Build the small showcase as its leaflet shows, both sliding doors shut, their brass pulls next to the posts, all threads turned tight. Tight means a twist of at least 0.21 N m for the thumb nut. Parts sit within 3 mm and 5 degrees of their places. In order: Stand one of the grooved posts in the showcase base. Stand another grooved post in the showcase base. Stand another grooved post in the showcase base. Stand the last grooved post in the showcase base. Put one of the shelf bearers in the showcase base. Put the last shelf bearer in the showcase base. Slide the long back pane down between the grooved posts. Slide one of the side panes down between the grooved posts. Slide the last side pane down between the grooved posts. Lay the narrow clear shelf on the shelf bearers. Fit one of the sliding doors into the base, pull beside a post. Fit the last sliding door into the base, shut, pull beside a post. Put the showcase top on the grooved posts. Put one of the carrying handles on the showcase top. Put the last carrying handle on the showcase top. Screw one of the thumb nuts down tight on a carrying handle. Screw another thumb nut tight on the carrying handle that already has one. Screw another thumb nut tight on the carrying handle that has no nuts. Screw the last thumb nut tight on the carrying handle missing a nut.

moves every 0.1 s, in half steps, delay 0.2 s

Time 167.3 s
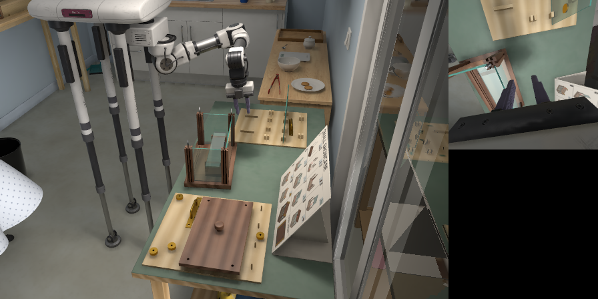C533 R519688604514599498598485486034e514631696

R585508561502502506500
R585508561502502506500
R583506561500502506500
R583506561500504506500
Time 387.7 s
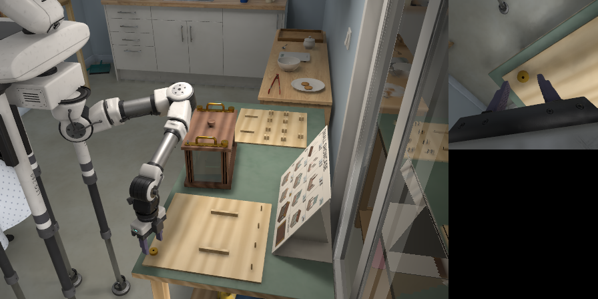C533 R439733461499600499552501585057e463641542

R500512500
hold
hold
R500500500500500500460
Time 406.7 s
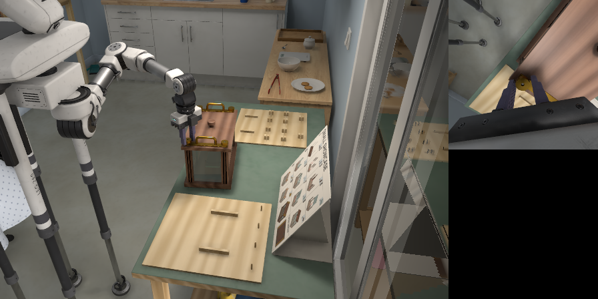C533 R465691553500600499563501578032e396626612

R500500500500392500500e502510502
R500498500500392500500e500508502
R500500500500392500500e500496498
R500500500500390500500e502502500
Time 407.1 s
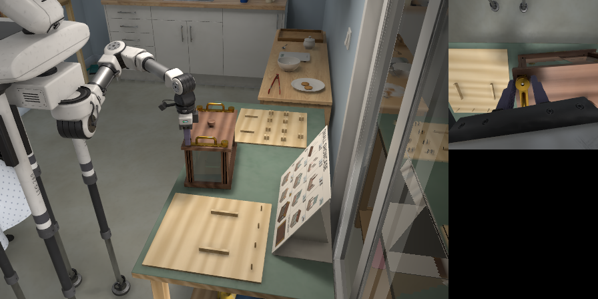C533 R464691553500600499486501599032e395625611

R500500500500392500500
R500500500500392500500e500506502
R500500500500392500500e500506502
R500500500500392500500e498494498
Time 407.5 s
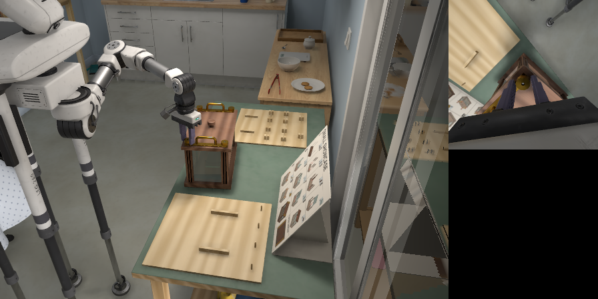C533 R465690553501600499418501557032e395624611

R500500502500396500482e500502500
R500500500500414500500
R500500500500438500500e500492498
R500500500500466500500
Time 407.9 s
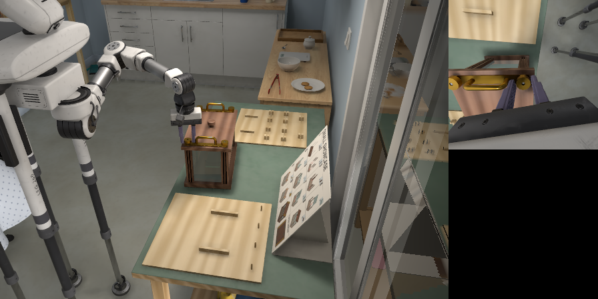C533 R465691553501600499402501482032e395625612

R502500500500490500500
R502500500500514500500
R502500500500536500500
R502500500500568500500
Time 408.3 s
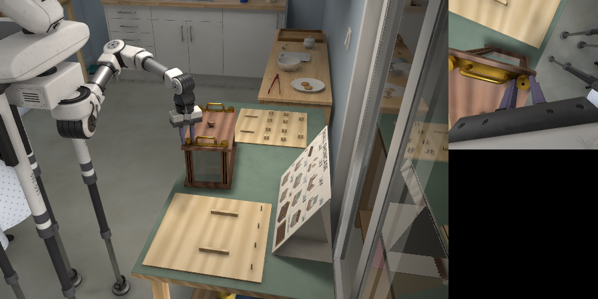C533 R464690553501600499407500462025e395624611

R500500500500596500500
R500500500500608500500
R500500500500608500500
R500500500500608500500e509540507
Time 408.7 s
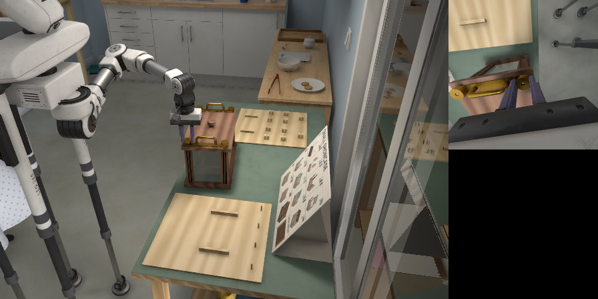C533 R464690553501600499402501517025e395628612

R500500500500608500500
R500500502500608500500
R498500502500608500500
R498500502500608500500
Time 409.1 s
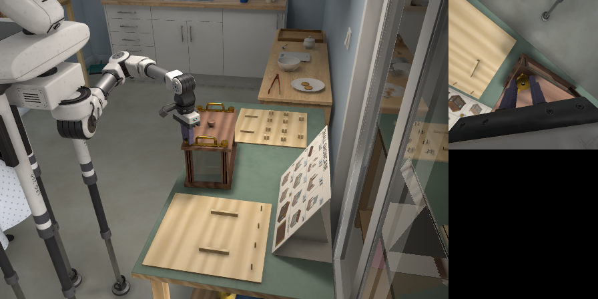C533 R465691552501600499446501584025e397636614

R498500502500608500500
R498500502500610500500
R498500502500608500500
R500500502500608500500e500498500
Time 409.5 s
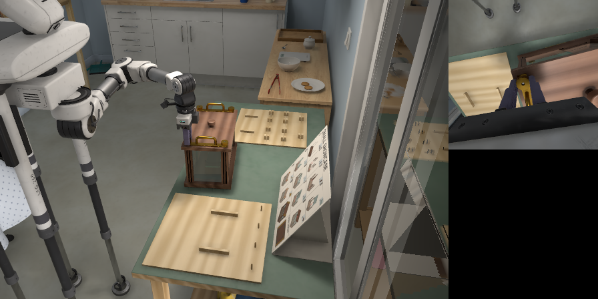C533 R465691552500600499525501597025e399642615

R500500504500608500500
R500500504500608500500e502508500
R500500504500608500500e500504500
R500500504500608500500e496482498
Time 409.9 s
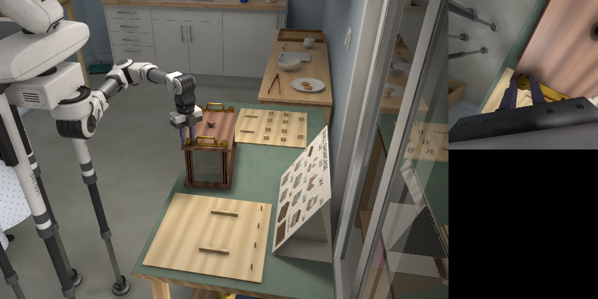C533 R465691552500600499588500548025e399644615

R502500504500608500500
R502500504500608500500
R502500504500608500500e498496500
R502500502500608500500e498482498
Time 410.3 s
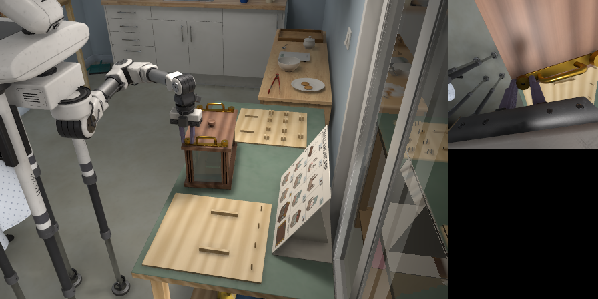C533 R464691552500600499595500468025e399644615

R502500502500608500500
R504500502500608498500
R504500502500608498500e498500500
R504500500500608500500e498480498
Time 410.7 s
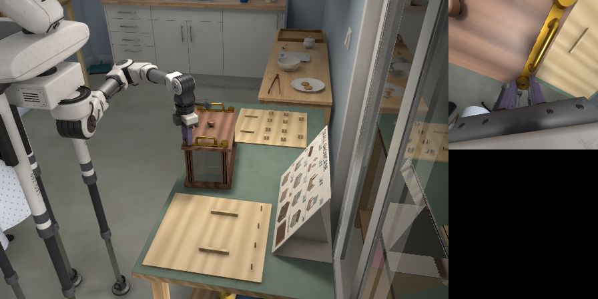C533 R464691552500600499541499409025e399644615

R504500500500604500510
R504500500500586498507
R502498500498562498500
R502498500498534500500
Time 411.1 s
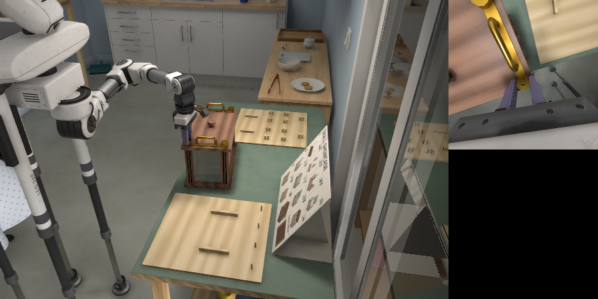C533 R464691552500600500465500406025e399644615

hold
R500502498
hold
R500500500
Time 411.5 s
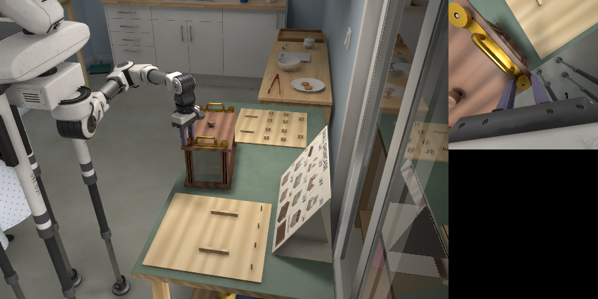C533 R464690552500600499445499416032e400646615

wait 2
R500502500500484500500
R500502500502464500500
R500500500502434500500
R502500500500406500500
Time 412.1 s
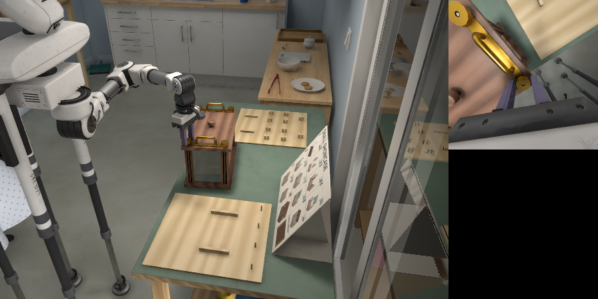C533 R464691552500600499450499414032e400646615

R500500500500394500500
R500500500500392500500
R500500500500392500500
R500500502500392500500
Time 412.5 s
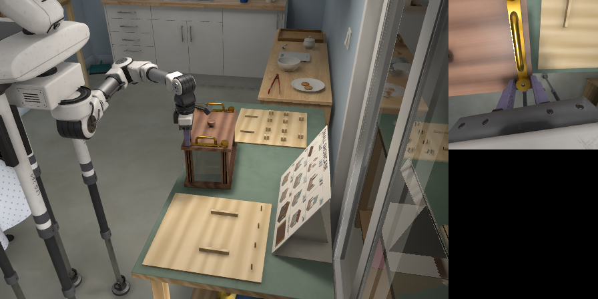C533 R465691552500600500511500401032e399641614

R500500502500392500500
R502500500500392498500
R500500500500392498500
R500498500500392500500
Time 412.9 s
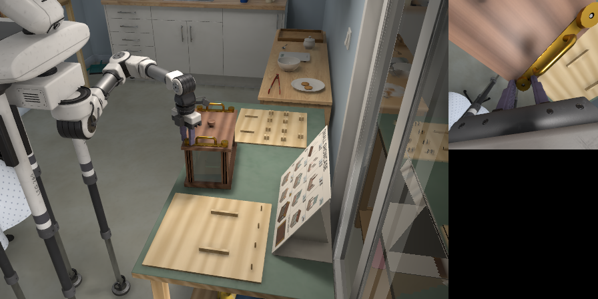C533 R465691552500600500580500440032e398635614

R500498500500392500500
R500500500500392500500
R498500500500392500500e494482497
R500500502500390500500e498498500
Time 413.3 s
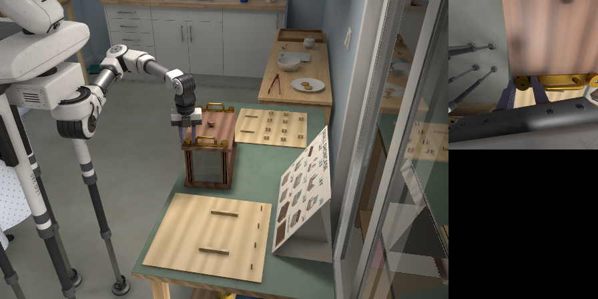C533 R465691552500600500598500518032e396628612

R500500500500390500500
R500500500500392500500e498502502
R498500500500392500500e496504502
R500500500500392500500e498504502
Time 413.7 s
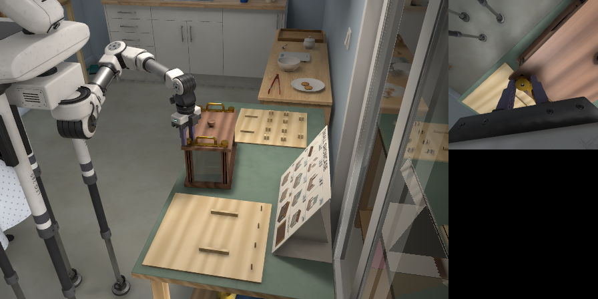C533 R465691553500600499553501585032e395624611

R500500500500392500500e498504502
R500500500500392500500
R500500500502392500500e498500502
R500498500502392500500e500504502
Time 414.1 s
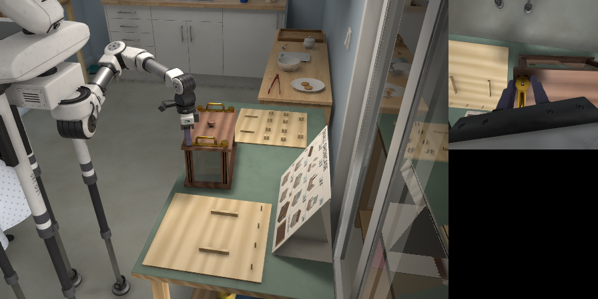C533 R464691553500600499475501597032e395625612

R500500500500392500500e500506502
R500500500500392500500e498504502
R500500500500390500500
R500500500500394500482e495470490
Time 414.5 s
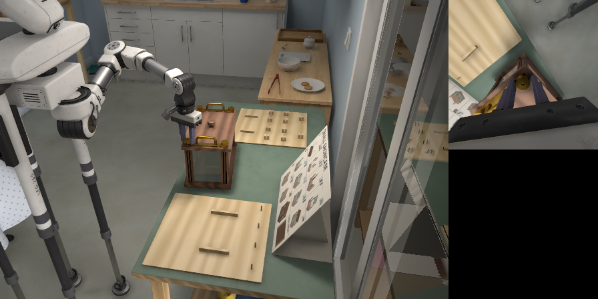C533 R464691553500600499412501548032e395625612

R500500500500414500500e498484496
R500500500500438500500e503514506
R500500502500466500500
R500500500500492500500
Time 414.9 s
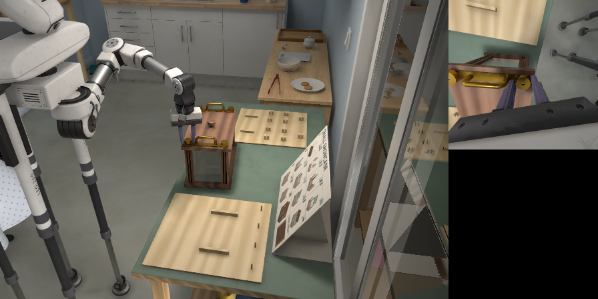C533 R464691553501600499403500474032e394621610

R502500502502514500500
R502500502502536500500e505518506
R502500502500568500500
R500500500500594500500
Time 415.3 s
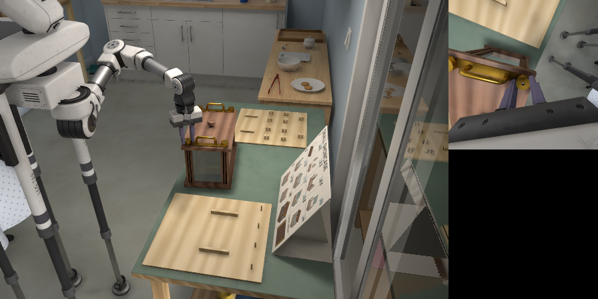C533 R464691553501600499407500464025e395624611

R500500500500606500500
R500500500500610500500
R500500502500610500500e502518504
R500500502500608500500
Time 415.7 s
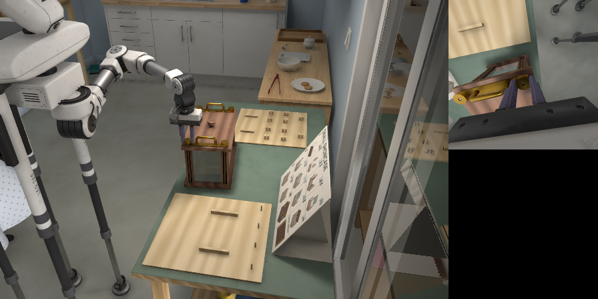C533 R464691553501600499404501526025e396630613

R498500502500608500500
R498500502500608500500
R498500502500608500500
R498500502500608500500
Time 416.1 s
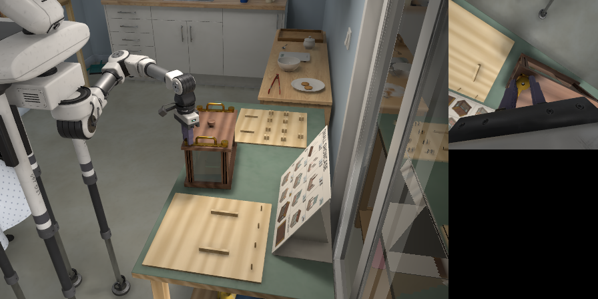C533 R465691552500600499454501589025e397635614

R498500502500608500500
R498500504500608500500
R498500504500608500500
R500500504500608500500e504514500
